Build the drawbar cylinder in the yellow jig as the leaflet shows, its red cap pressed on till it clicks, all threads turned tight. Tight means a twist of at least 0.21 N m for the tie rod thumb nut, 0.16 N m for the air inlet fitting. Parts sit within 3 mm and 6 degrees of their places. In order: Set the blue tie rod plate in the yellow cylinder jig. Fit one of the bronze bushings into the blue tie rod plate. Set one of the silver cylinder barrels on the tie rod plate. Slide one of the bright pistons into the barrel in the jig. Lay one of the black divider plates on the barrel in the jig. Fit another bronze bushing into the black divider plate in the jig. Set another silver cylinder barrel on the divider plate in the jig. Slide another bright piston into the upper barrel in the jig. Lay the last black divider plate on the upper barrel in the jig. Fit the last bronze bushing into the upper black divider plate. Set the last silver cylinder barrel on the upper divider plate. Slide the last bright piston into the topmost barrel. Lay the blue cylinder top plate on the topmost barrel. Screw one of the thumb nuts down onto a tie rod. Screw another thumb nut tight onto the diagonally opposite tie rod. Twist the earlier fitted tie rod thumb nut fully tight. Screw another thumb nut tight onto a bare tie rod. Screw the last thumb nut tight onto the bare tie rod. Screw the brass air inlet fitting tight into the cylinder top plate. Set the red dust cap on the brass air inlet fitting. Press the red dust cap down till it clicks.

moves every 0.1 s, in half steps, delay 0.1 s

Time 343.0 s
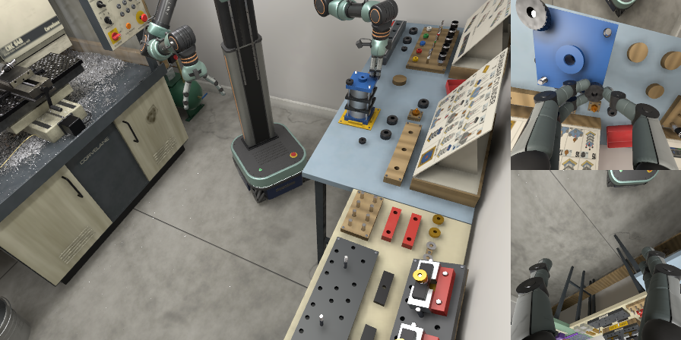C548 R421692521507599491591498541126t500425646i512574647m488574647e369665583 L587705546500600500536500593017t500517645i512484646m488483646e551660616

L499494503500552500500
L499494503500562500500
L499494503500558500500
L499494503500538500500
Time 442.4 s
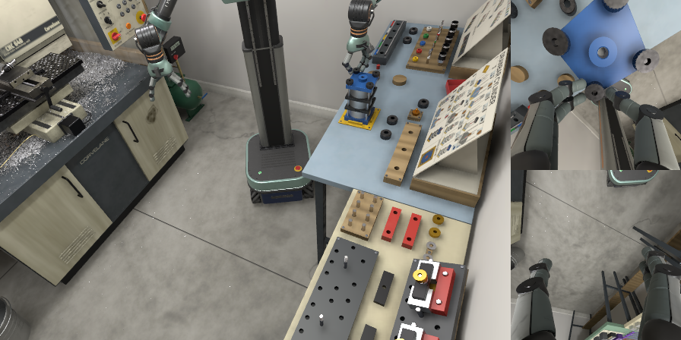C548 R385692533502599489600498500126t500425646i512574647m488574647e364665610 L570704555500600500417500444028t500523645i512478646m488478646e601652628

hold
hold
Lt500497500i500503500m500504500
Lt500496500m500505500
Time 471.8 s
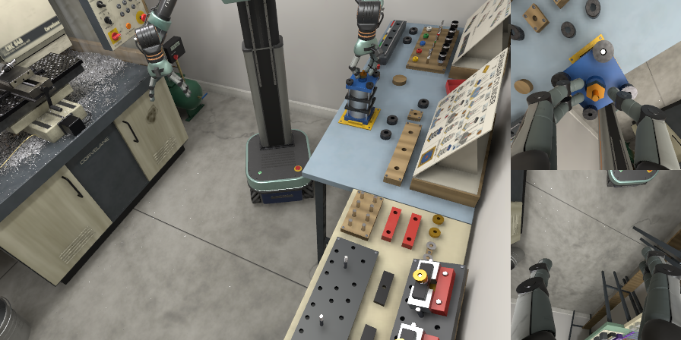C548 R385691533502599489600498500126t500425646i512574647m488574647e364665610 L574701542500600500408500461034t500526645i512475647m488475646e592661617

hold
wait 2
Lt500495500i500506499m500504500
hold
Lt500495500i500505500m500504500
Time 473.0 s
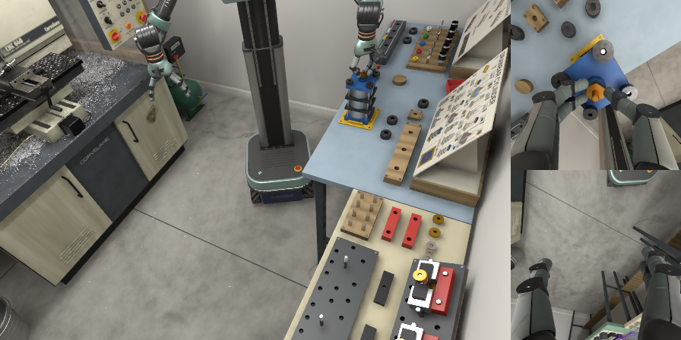C548 R385692533502599489600498500126t500425646i512574647m488574647e364665610 L574701542500600500408500461019t500518645i512482646m488482645e592662617

L499496503500566500500t500475488i500519492m500518493
L499496503500598500500
L502496503500606500500
L502496503500612500500t500476489m500517494
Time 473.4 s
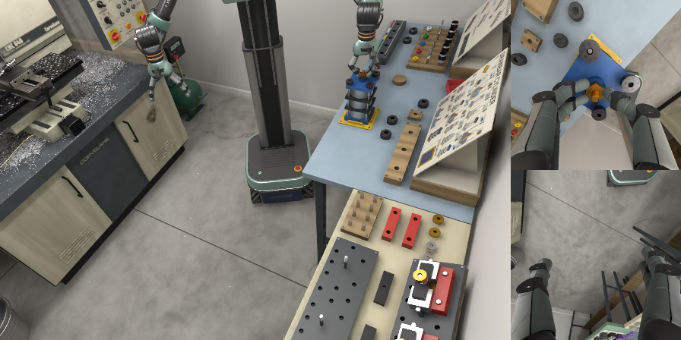C548 R385691533502599489600498500126t500425646i512574647m488574647e364665610 L574701542500600500402500521018t500518644i512483646m488483645e591662617

L502496503500610500500
L502496503500610500500
L501496502498610501500t500477489i500518493m500516494
L501496502498610501500
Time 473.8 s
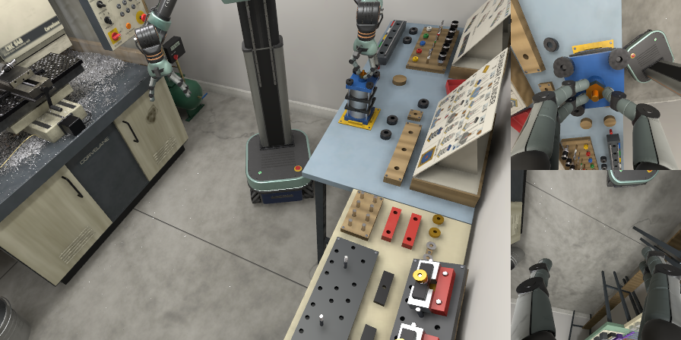C548 R385692533502599489600498500126t500425646i512574647m488574647e364665610 L574701542500600500439500579018t500518644i512483646m488483646e592662617

L501496502500610500500t500478490i500517494m500515494
L501496502500612500500t500479490
L501496502500610500500i500516494
L501496502500610500500t500479491m500514495
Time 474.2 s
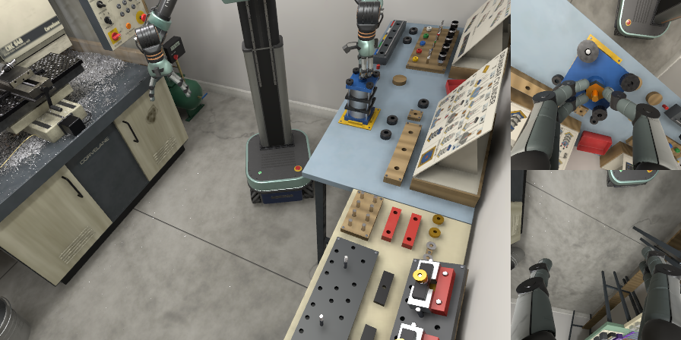C548 R385691533502599489600498500126t500425646i512574647m488574647e364665610 L574701542500600500525500597018t500518644i512483646m488483646e592661618

L501496502500610500500t500480491
L501496502500610500500
L501496502500610500500
L500496500500610500500
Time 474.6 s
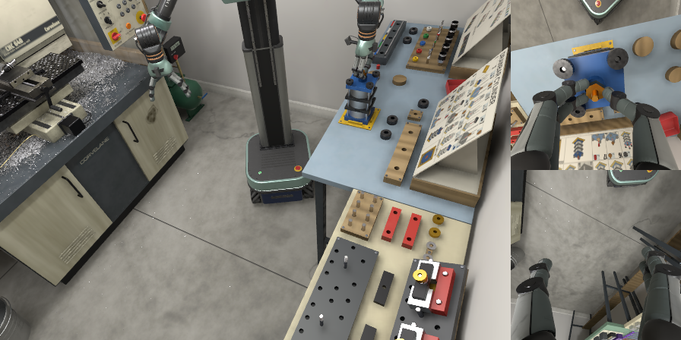C548 R385691533502599489600498500126t500425646i512574647m488574647e364665610 L574701542500600500582500557018t500518645i512483646m488482646e592661618

L500496500500608500500t500481492i500515494m500513495
L500496500499608498500
L498496501499612498500
L498496501500610500500
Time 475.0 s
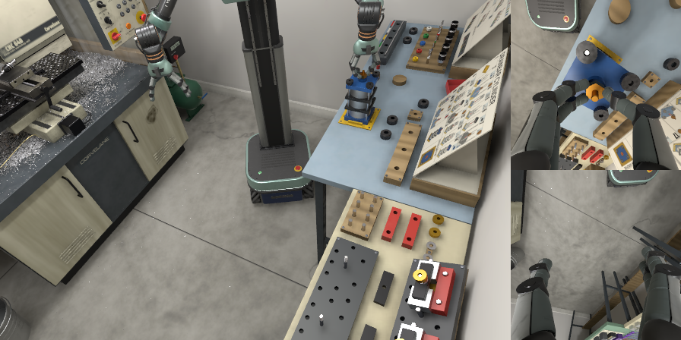C548 R385691533502599489600498500126t500425646i512574647m488574647e364665610 L574701542500600500598500481018t500518645i512482646m488482646e592662617

L498496501500610500500
L498496501500610500500
L499496503500610500500
L499496503500608500500
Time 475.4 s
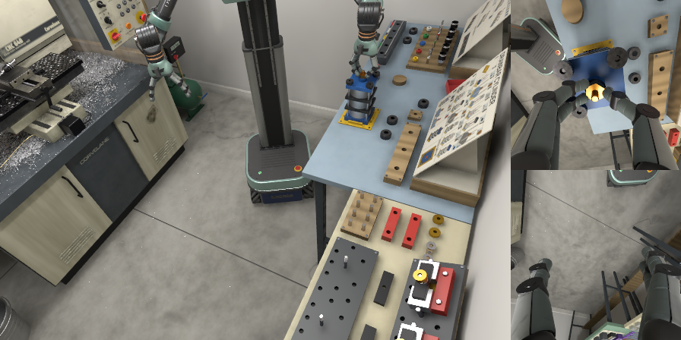C548 R385691533502599489600498500126t500425646i512574647m488574647e364665610 L574701542500600500546500411018t500518645i512483646m488482646e591662617

L499496503500610500500t500482493i500514495m500512496
L499496503500586500500
L499496503498542501500
hold
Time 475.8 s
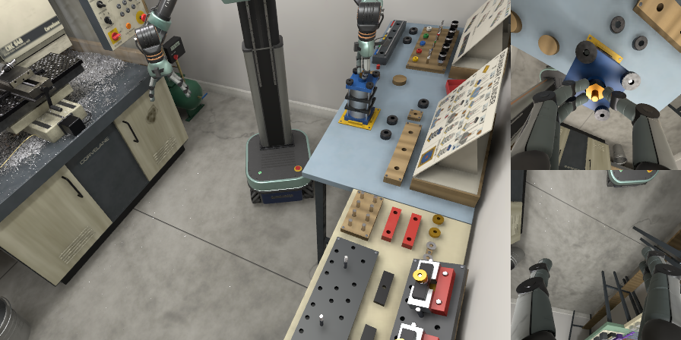C548 R385692533502599489600498500126t500425646i512574647m488574647e364665610 L574701542500600500490500401018t500518645i512482646m488482646e592662617

L499496503500502500500t500484493i500513495m500511496
Lt500485493
Lt500486494i500512496m500510497
Lt500493497i500506498m500505498
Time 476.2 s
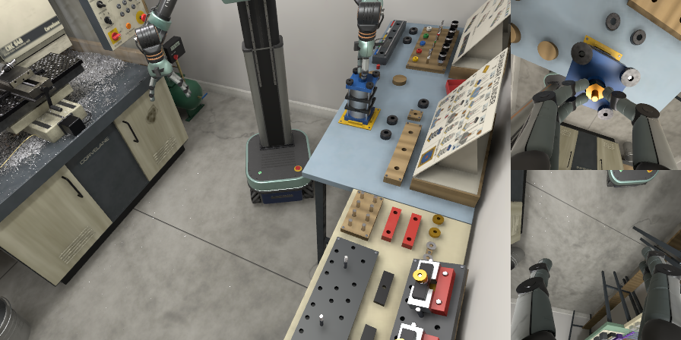C548 R385691533502599489600498500126t500425646i512574647m488574647e364665610 L574701542500600500488500401020t500519645i512482646m488482646e591662617

Lt500500501i500501500m500501500
Lt500501500i500499500m500499500
Lt500502500i500497500m500497500
Lt500503500i500496500m500496500
Lt500505500i500495500m500495500
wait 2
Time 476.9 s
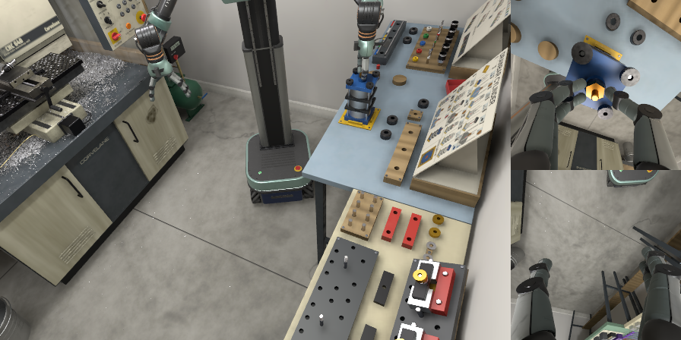C548 R385692533502599489600498500126t500425646i512574647m488574647e364665610 L574701542500600500488500401030t500524646i512477647m488477646e591662617

hold
Lt500501500
L499500503500476500500
L501500502500432500500
L502498503499400498500
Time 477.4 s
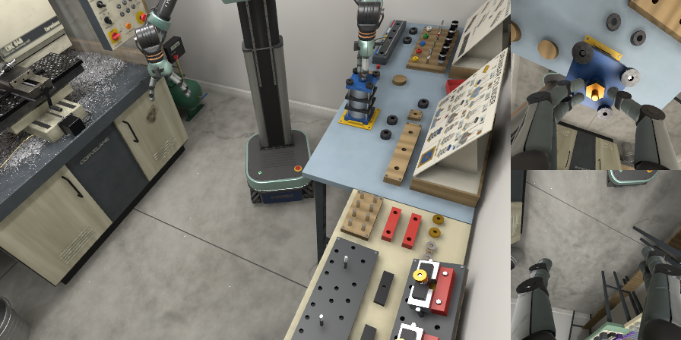C548 R385692533502599489600498500126t500425646i512574647m488574647e364665610 L574701542500600500501500400034t500526646i512475647m488475646e591662617

L502498503499392498500
L499498503500390500500
L499498503500390500500
L499498503500392500500
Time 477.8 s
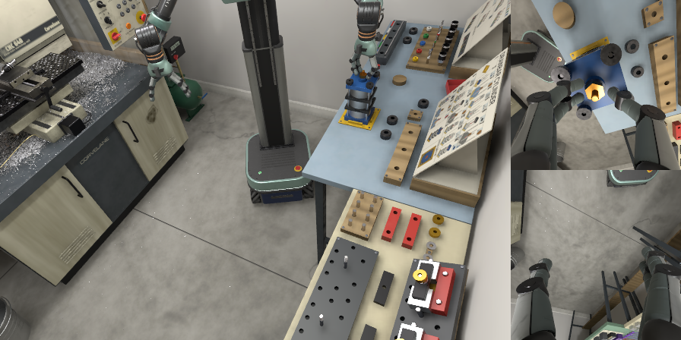C548 R385691533502599489600498500126t500425646i512574647m488574647e364665610 L574701542500600500571500430034t500526646i512475647m488475646e591662617

L501498502500388500500
L502498503500392500500
L500498504500390500500
L499498503498388501500
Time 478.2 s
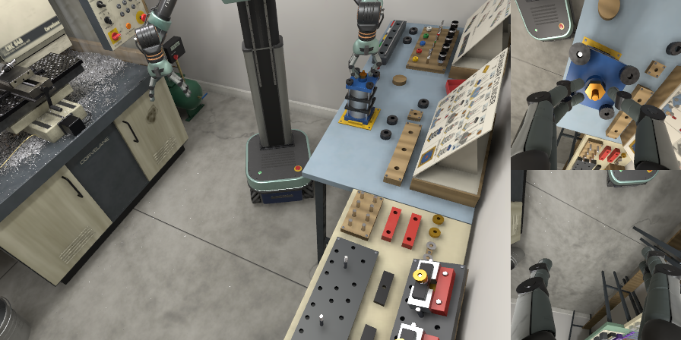C548 R385692533502599489600498500126t500425646i512574647m488574647e364665610 L574701542500600500599500513034t500526646i512475647m488475646e592662617

L499498503500388500500
L500498504500390500500
L499498503500392500500
L499498503500390500500
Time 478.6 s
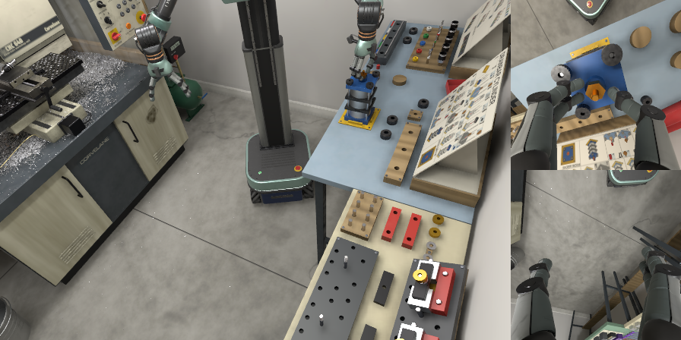C548 R385692533502599489600498500126t500425646i512574647m488574647e364665610 L574701542500600500567500575034t500526646i512475647m488475646e592661617

L499498503500392500500
L499498503500390500500
L499498503500388500500
L499498503500390500500
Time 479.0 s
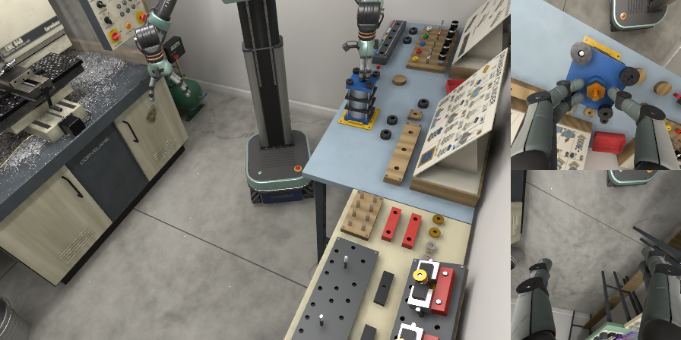C548 R385692533502599489600498500126t500425646i512574647m488574647e364665610 L574701542500600500493500600034t500526646i512475647m488475646e592661617

L499498503500390500500
L498498501499390498500
L498498501499392498500
L499498503500390500500
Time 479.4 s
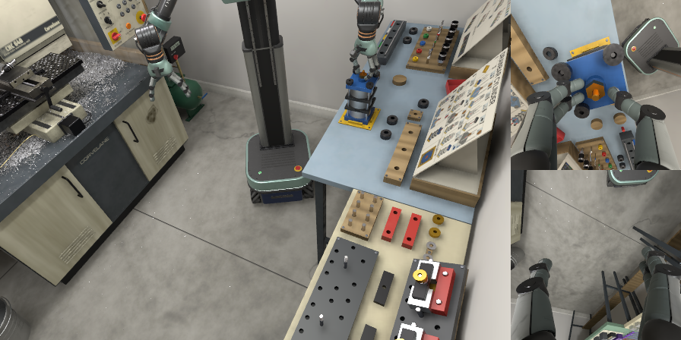C548 R385691533502599489600498500126t500425646i512574647m488574647e364665610 L574701542500600500417500556034t500526646i512475647m488475646e591662617

L501498502498390501500
L501498502500390500500
L501498502500388500500
L499498503500414500500
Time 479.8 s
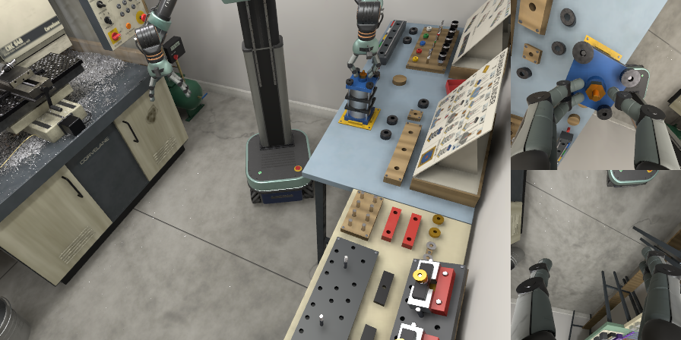C548 R385691533502599489600498500126t500425646i512574647m488574647e364665610 L574701542500600500402500478034t500526646i512475647m488475646e592662617

L499498503500458500500
hold
hold
hold
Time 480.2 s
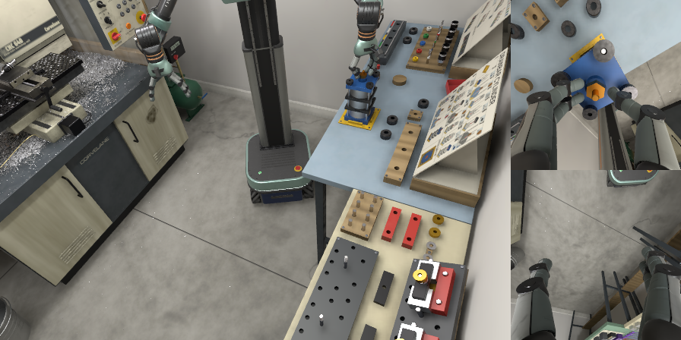C548 R385691533502599489600498500126t500425646i512574647m488574647e364665610 L574701542500600500408500461034t500526646i512475647m488475646e592662617

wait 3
Lt500495500i500505500m500505500
hold
Lt500495500i500505500
Lt500495500i500505500m500505500
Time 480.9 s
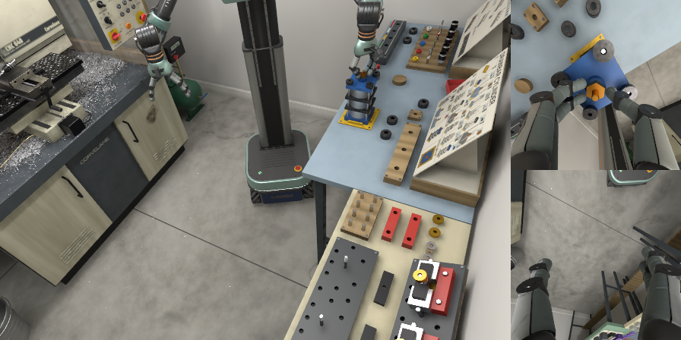C548 R385691533502599489600498500126t500425646i512574647m488574647e364665610 L574701542500600500408500461022t500520646i512481647m488481647e592662617

Lt500495500i500505500
Lt500499500i500501500m500505500
Lt500488495i500510496m500508497
Lt500476488i500519492m500517493
Lt500467481i500526488m500524488
Lm500523489
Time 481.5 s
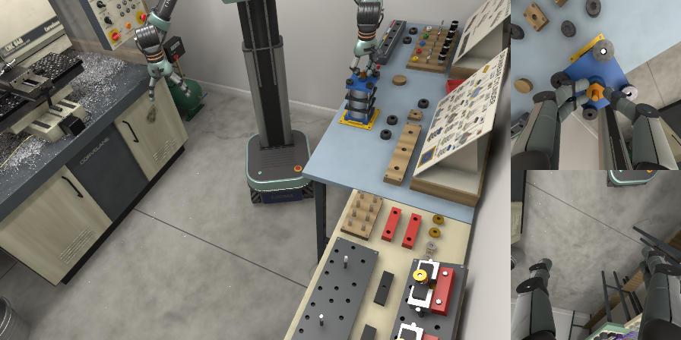C548 R385692533502599489600498500126t500425646i512574647m488574647e364665610 L574701542500600500408500461017t500517645i512483646m488483646e591662617

L501498502499524498500m500523490
L501498502500570500500t500469483
L502498503500602500500
L502498503498612501500
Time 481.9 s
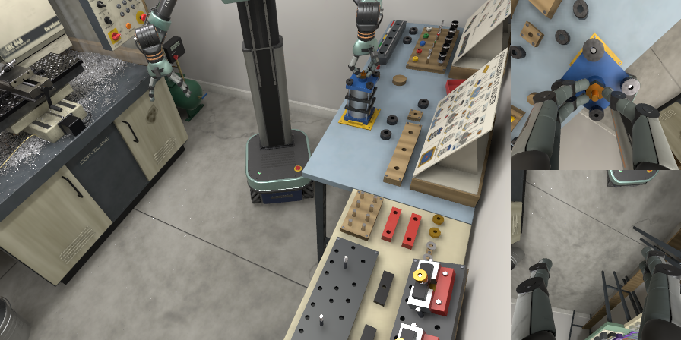C548 R385691533502599488600498500126t500425646i512574647m488574647e364665610 L574701542500600500400500503017t500517645i512483646m488483646e591662617

L503498501498614501500
L503498501500614500500
L503498501500614500500
L503498501500614500500
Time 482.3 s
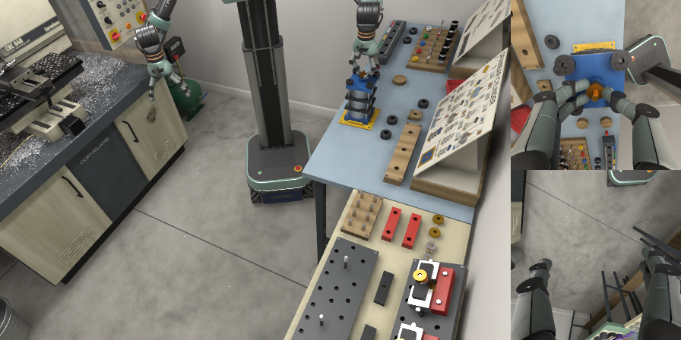C548 R385691533502599488600498500126t500425646i512574647m488574647e364665610 L574702542500600500435500576017t500517645i512483646m488483646e592662617

L503498501500614500500
L503498501500616500500
L501498502500614500500
L501498502500616500500
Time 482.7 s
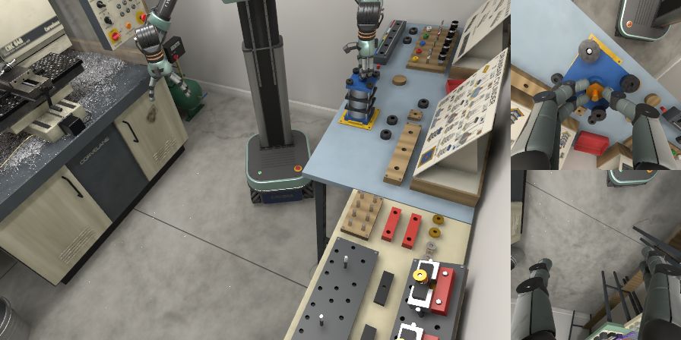C548 R385691533502599489600498500126t500425646i512574647m488574647e364665610 L574702542500600500523500597017t500517645i512483646m488483646e592661618

L500498500500614500500
L500498500500614500500
L500498500500612500500
L500498500500614500500
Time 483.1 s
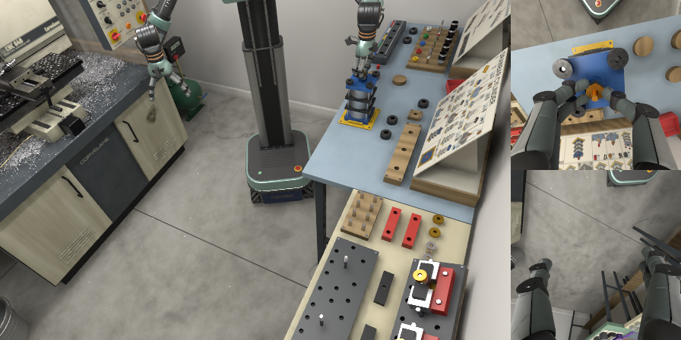C548 R385691533502599488600498500126t500425646i512574647m488574647e364665610 L574702542500600500587500549017t500517645i512483646m488483646e592661617

L500498500500616500500
L500498500499614498500
L498498501499590498500
L499498503500546500500
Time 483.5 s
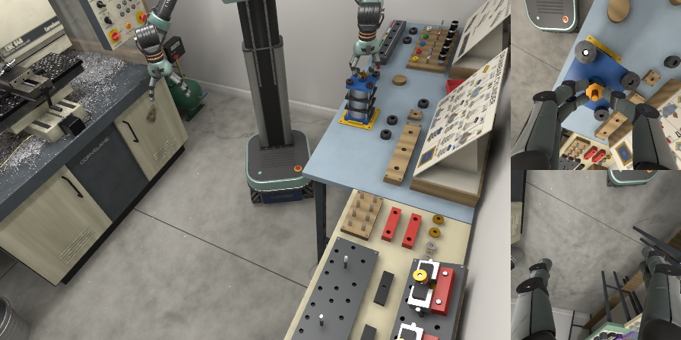C548 R385691533502599489600498500126t500425646i512574647m488574647e364665610 L574702542500600500599500485017t500517645i512483646m488483646e592662617

L499498503500514500500
hold
hold
Lt500484493i500513495m500513495
Lt500499500i500500501m500501500
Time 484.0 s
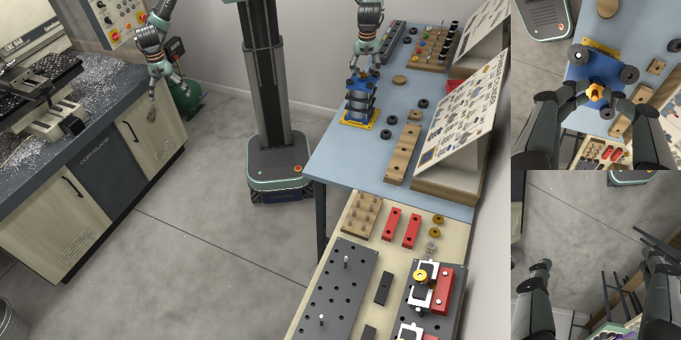C548 R385691533502599489600498500126t500425646i512574647m488574647e364665610 L574702542500600500598500480019t500518645i512483646m488482646e592661617

Lt500501500i500499500m500499500
Lt500502500i500497500m500498500
L501498502t500503499i500496499m500497499
L501494502t500505500i500494500m500495500
L501480502t500505500i500494500m500495500
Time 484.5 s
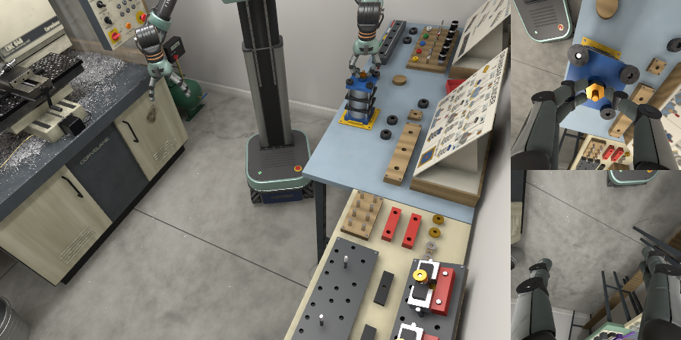C548 R385692533502599489600498500126t500425646i512574647m488574647e364665610 L574701542500600500598500479025t500522645i512480646m488479646e592661617

L499464503
L499456503i500498500
L499458503
L501474502
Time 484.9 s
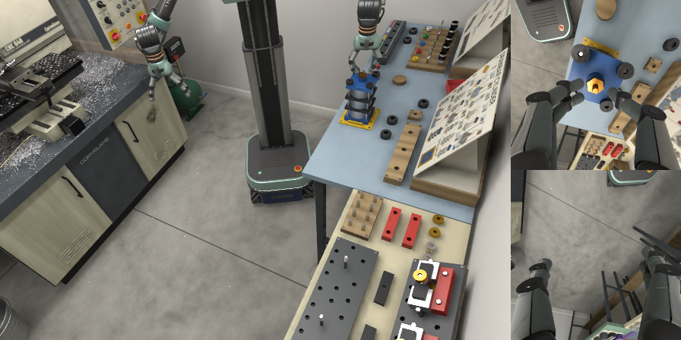C548 R385691533502599489600498500126t500425646i512574647m488574647e364665610 L574694542500600500598500479034t500526645i512475646m488475646e595657615

L501488502
hold
hold
hold
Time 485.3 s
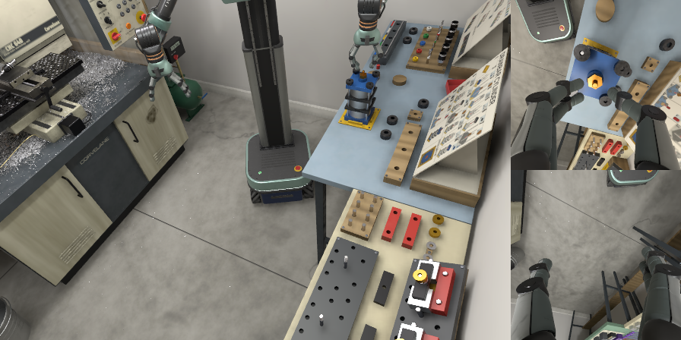C548 R385692533502599489600498500126t500425646i512574647m488574647e364665610 L574692542500600500598500479034t500526645i512475646m488475646e596657615

B492499502
B479497506
B464494511
B453492514
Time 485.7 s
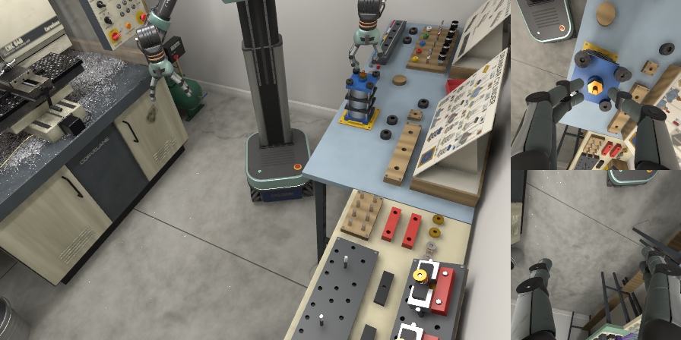C548 R387692540502599489600498502126t500425646i512574647m488574647e363665617 L575693553500600500598500481034t500526645i512475646m488475646e596656625

B444491517
B440491518
B440491518
B445491517
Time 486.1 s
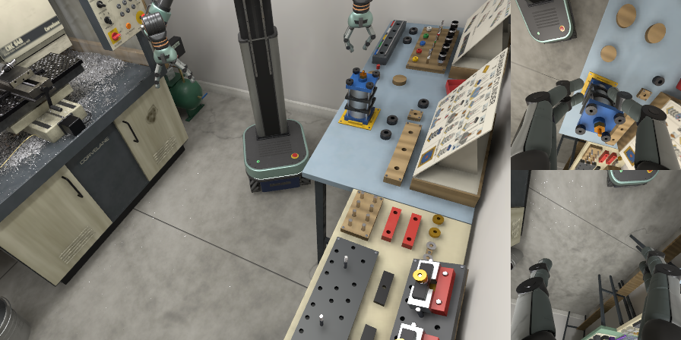C548 R387691563503599488600498508126t500425646i512574647m488574647e360665635 L575692586500600499599500486034t500526645i512475646m488475646e592656656

B452492515
B464494511
B477496507
B491499503
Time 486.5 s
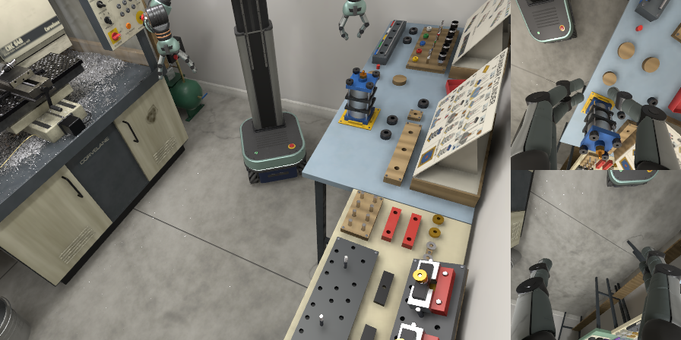C548 R387691574504599488599498510126t500425646i512574647m488574647e358665647 L574692602500600499599500489034t500526645i512475646m488475646e588657676

hold
hold
hold
hold
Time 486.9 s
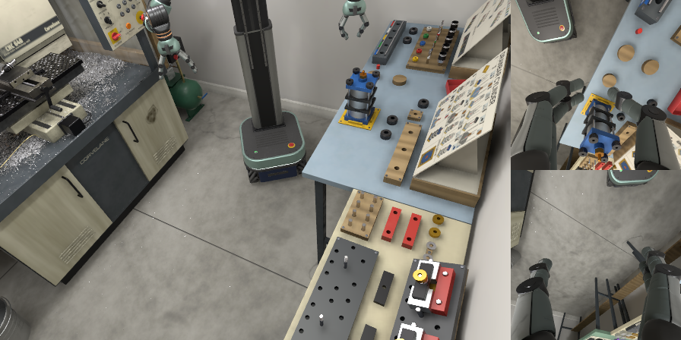C548 R388692572503599489599498510126t500425646i512574647m488574647e359665647 L575693600500600500599500489034t500526645i512475646m488475646e588657676

hold
hold
hold
hold
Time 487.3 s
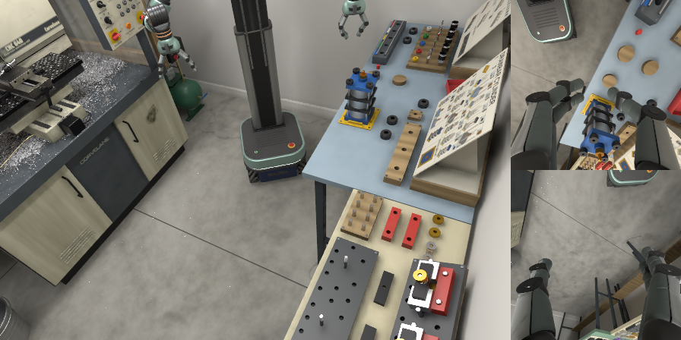C548 R387691574503599489599498510126t500425646i512574647m488574647e358665648 L574692602500600500599500489034t500526645i512475646m488475646e589656677

L503502501
L510512508t500498500i500502500m500502500
L522524517500502500500t500489497i500509498m500509498
L539544530500506500500t500497500i500503500m500502500
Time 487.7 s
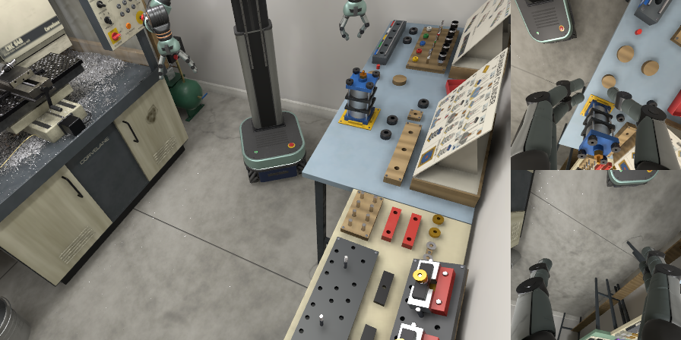C548 R387692573503599489599498510126t500425646i512574647m488574647e358665648 L578696603500600500599500488023t500520644i512479645m488479645e591654679

L553560538500506500500t500488496i500510497m500510497
L562572542500506500500t500505502i500497501m500497501
L566574540498508501500
L564574541498508501500
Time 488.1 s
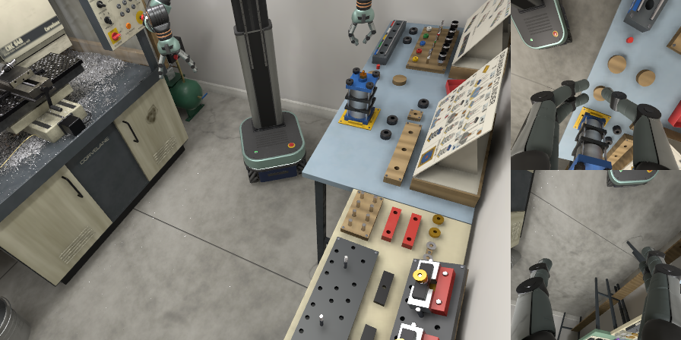C548 R388691573503599489599498510126t500425646i512574647m488574647e358665648 L591712612500600500598500483027t500523645i512479646m488479646e598641689

L564574541499506498500t500503501
L562574542499506498500
L563574544500508500500
L561570540500508500500
